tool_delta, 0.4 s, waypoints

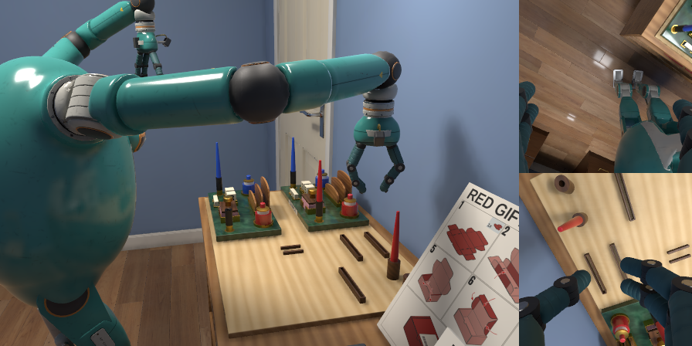R 232 302 839, -1 100 1, -99 -1 15, 28, tips 0 -23 146, 12 22 147, -12 22 147. L -351 124 1377, 0 100 -1, 63 -1 -77, 126, tips 0 75 145, 12 -74 147, -12 -74 147. Base. Camera 507, -1 31 95, 100 3 0

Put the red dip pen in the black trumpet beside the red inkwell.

R543448554501501502501t500500500i500501500m500500500 L500500501 B501500500
